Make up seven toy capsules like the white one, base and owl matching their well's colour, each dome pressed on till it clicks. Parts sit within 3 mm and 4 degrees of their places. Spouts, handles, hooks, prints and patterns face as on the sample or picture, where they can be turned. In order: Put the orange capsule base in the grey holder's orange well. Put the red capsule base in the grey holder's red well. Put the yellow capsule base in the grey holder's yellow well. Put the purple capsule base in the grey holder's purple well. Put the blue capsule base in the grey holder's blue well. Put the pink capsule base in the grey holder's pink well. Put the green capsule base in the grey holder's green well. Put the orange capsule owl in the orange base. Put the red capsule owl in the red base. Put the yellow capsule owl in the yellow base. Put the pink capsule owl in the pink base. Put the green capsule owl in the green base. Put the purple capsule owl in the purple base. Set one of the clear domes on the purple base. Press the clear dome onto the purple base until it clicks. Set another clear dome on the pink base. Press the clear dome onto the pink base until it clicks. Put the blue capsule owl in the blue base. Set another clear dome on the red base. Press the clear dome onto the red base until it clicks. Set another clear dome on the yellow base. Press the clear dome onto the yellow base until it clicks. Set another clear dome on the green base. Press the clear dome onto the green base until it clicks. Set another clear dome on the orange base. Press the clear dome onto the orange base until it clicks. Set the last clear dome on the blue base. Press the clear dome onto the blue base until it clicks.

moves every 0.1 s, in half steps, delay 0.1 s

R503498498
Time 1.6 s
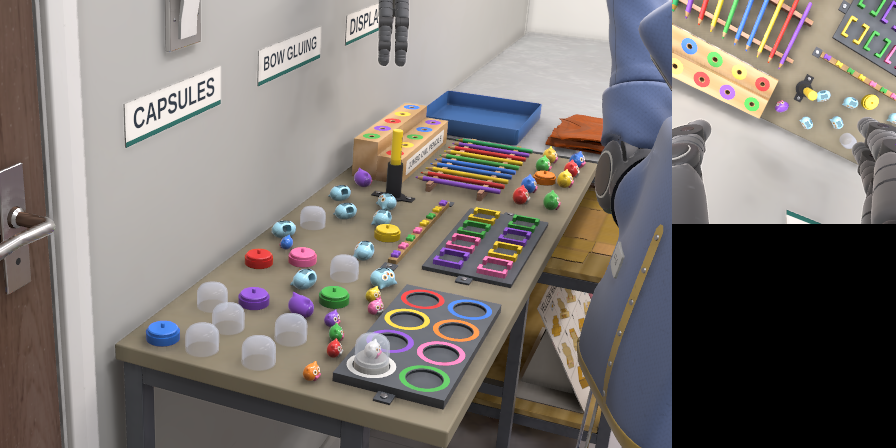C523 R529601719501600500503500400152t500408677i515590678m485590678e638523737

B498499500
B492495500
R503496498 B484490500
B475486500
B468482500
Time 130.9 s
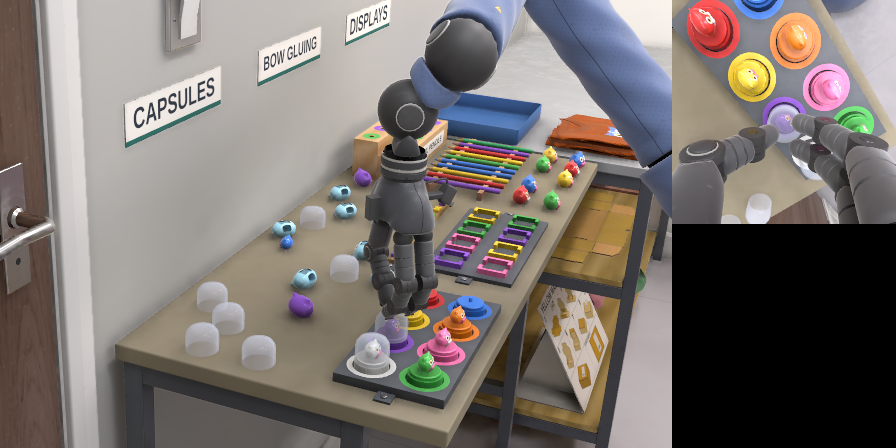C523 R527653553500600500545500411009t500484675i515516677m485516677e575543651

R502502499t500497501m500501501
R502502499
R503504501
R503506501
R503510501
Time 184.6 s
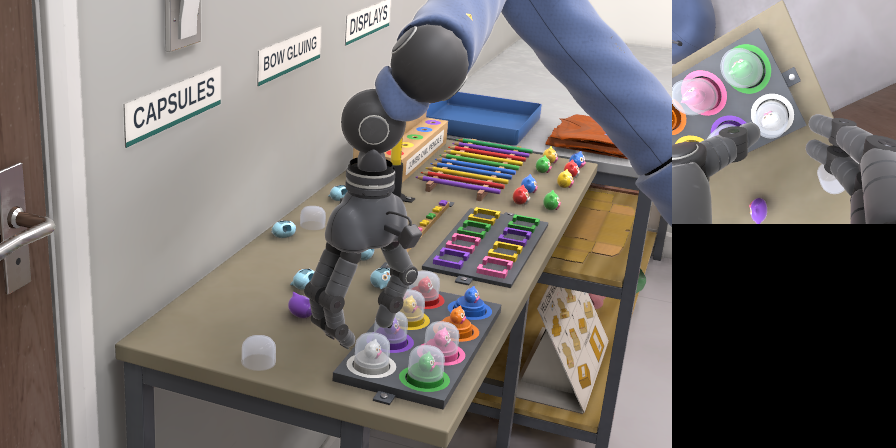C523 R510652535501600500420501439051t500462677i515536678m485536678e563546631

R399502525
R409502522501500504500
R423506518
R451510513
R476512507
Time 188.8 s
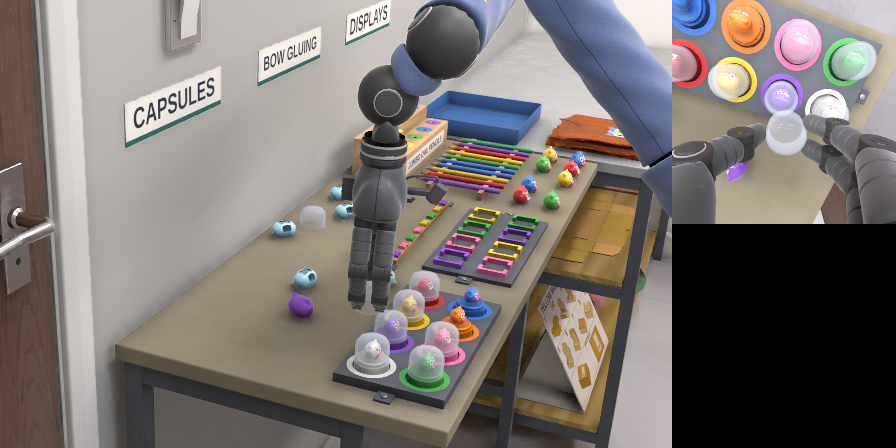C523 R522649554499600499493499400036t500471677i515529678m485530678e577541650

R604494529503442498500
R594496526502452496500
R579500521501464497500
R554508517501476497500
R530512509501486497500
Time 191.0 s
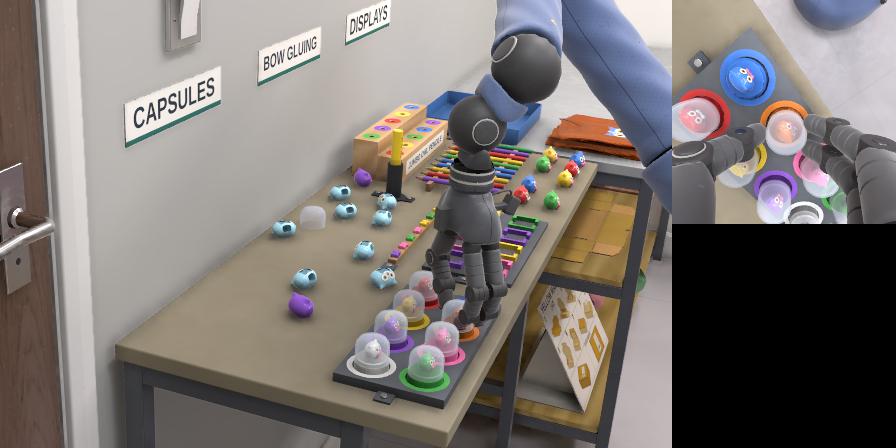C523 R551659563500600500545500411039t500469677i515530678m485531678e583546667

Rt500497500i500504500m500504500
hold
Rt500498500i500501500m500501500
hold
R502490499m500499500
R503480498
R504474499t500509500i500491500m500492500
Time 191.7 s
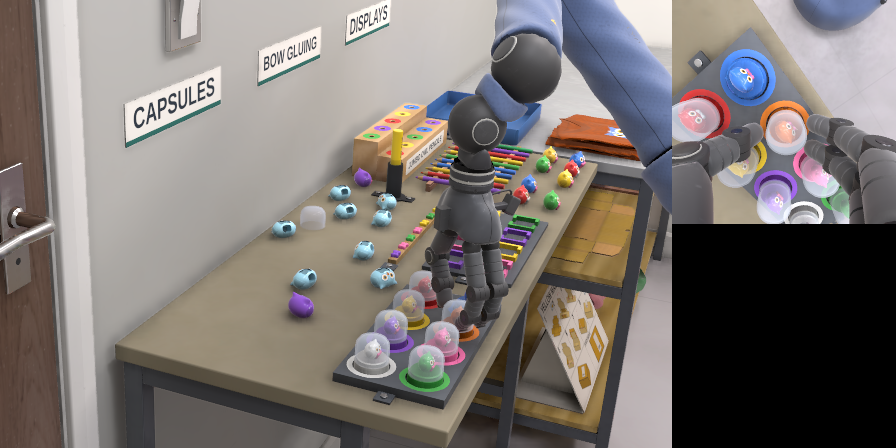C523 R551658563500600500545500411045t500466677i515534678m485534678e584545666

R503474501t500513500i500488500m500488500
R503478501t500513500i500488500m500488500
R502484499t500506500i500489500m500489500
R502488499t500505500i500494500m500495500
R502492499501500502500t500501500i500499500m500499500
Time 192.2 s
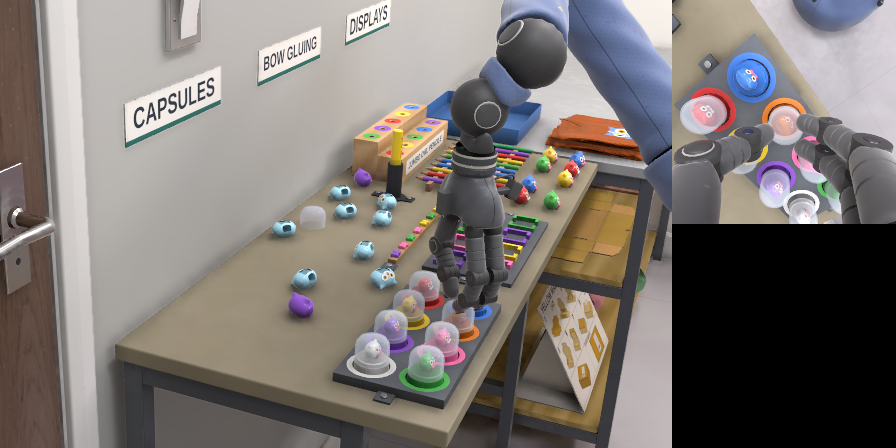C523 R551653563500600500545500411019t500479677i515520678m485520678e586543667

Rt500505499i500498499m500498499
Rt500501500i500499500m500499500
Rt500504499i500496499m500497499
R503498501t500505498i500495499m500495499
R503500501t500499500i500499500m500499500
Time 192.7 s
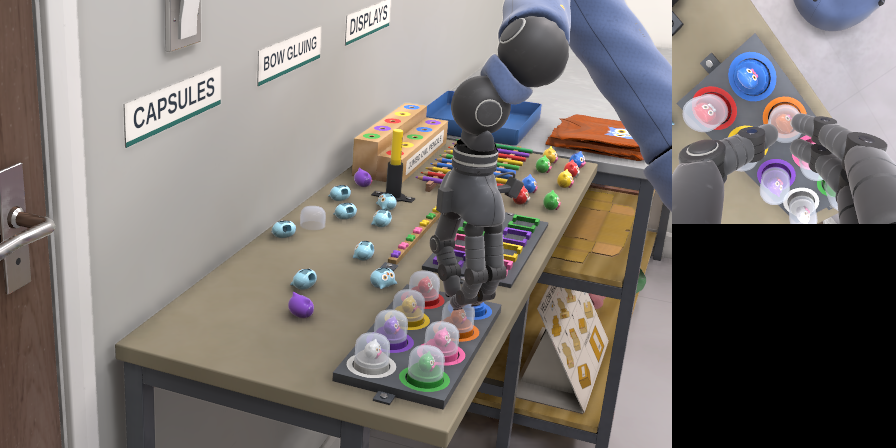C523 R551653563500600500545500411012t500483676i515517678m485518678e586543666

R503502501t500498501
R503504501
R502506499i500502501
R502508499
R503512501
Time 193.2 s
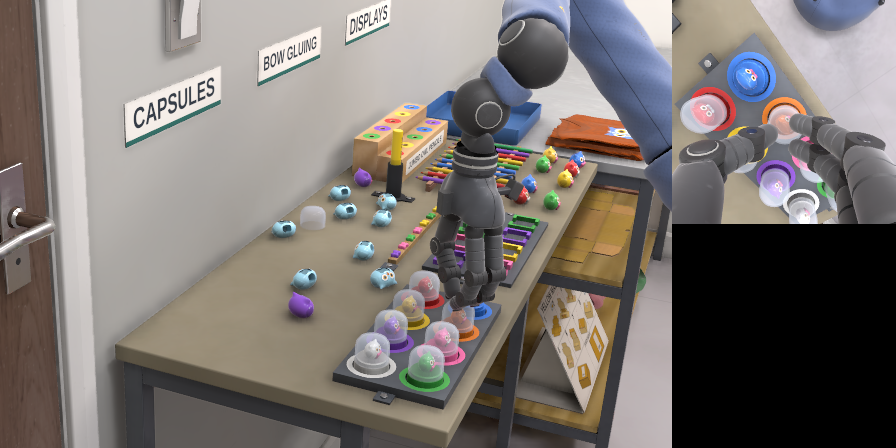C523 R551654563500600500545500411011t500482677i515515677m485516678e586543666

R501518502i500504502m500501501
R501522502
R501524502i500505503
R502526503i500506504m500502502
R501526504i500507504m500503502
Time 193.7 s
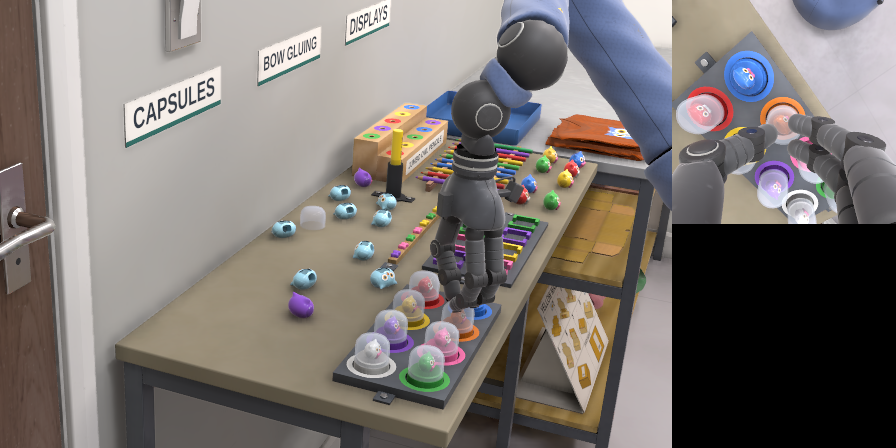C523 R551654563500600499545499411010t500481677i515513675m485515676e585544667

R501526504t500501499i500508505m500504503
Ri500509505
Ri500510506m500505504
Ri500508505m500505503
R502522503t500504499i500503502m500501501
R501514502t500506498i500501501m500499500
R501504502t500504499i500502502m500500501
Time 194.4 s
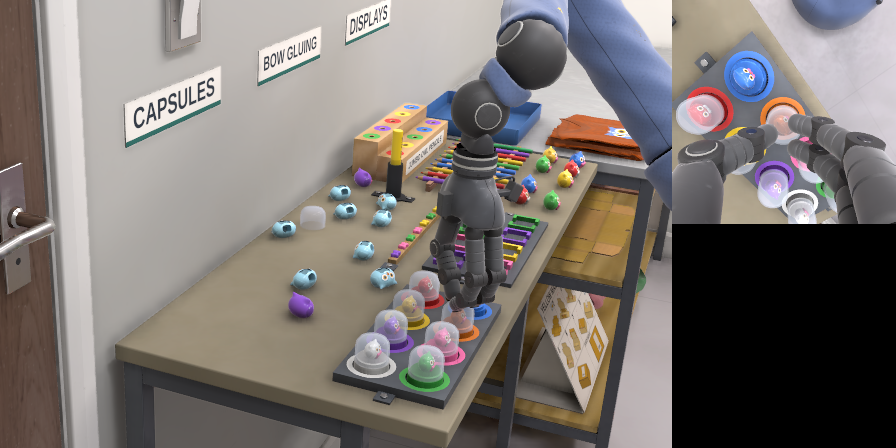C523 R551654563500600499545499411009t500483676i515514676m485515676e585545667

R502494503t500498500i500506502m500504501
R502486503t500491500i500511502m500509501
R500480507t500480501i500520501m500519501
R492478524t500481501i500518501m500518501
R479486548
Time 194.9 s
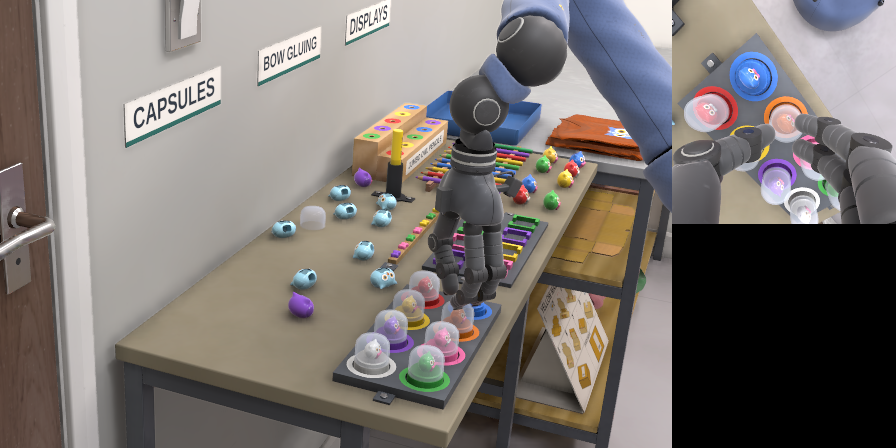C523 R550652564500600500545500411033t500472676i515527678m485527678e588543668

R467492570t500494500
R460496587
R455496595e533518550
R455496598e558486529
R455496598e558480519
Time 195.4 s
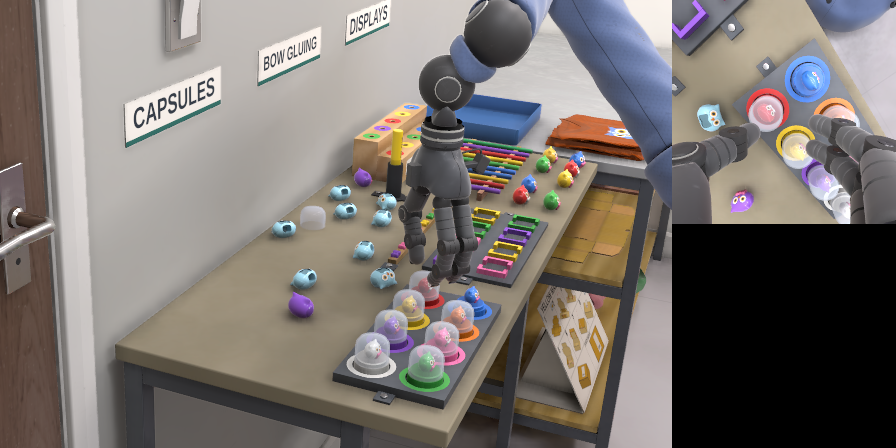C523 R539651585501600499546499411051t500462677i515536678m485536678e597547681

R456494599e543496524
R453496602e529506526
R451496600
R453496599
R453496599
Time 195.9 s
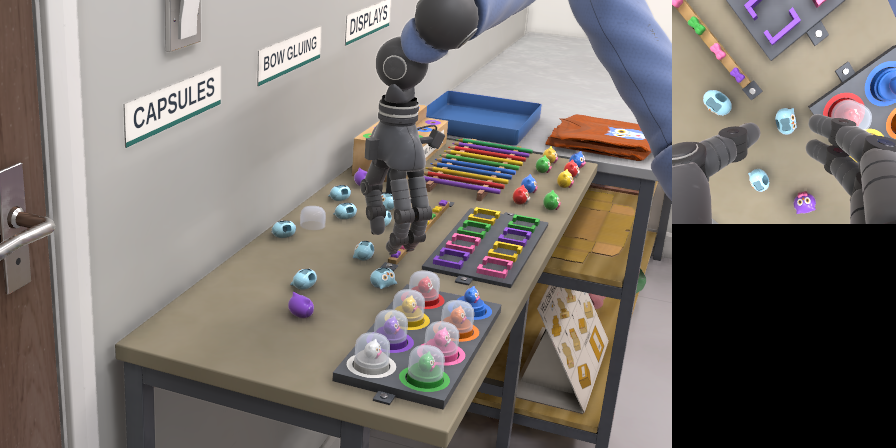C523 R525650612501600499546499411051t500462677i515536678m485536678e606548688

R453496599
R453496599
R453496599
R454494601e502494496
R454494601
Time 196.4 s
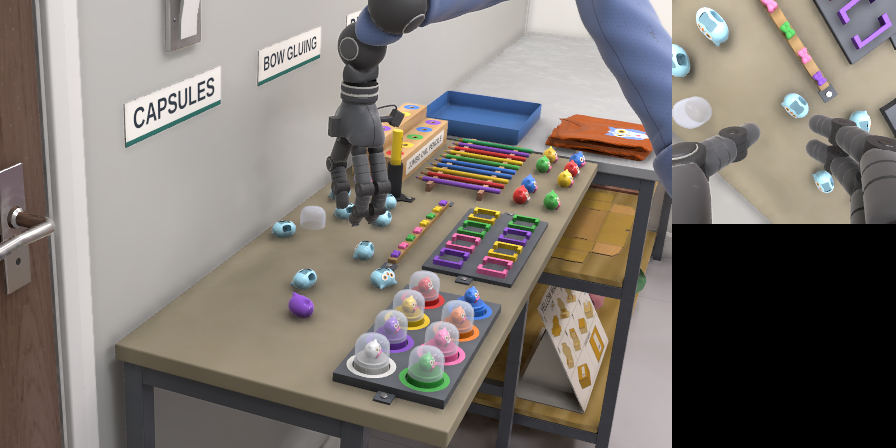C523 R512650635501600499546499411051t500462677i515536678m485536678e608549691

R455496598
R458504591
R462512581
R472518559504500502500
R485520532
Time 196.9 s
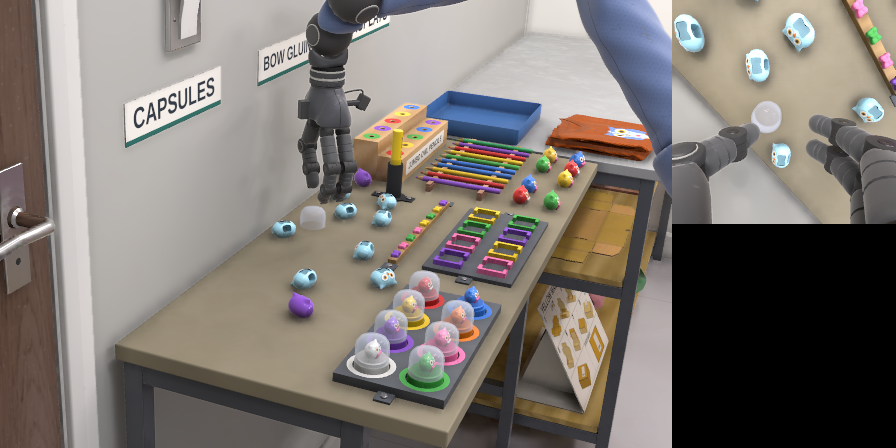C523 R499652661501600499545499411051t500462677i515536678m485536678e606549690

R495514511
R501504502
hold
hold
R502508499
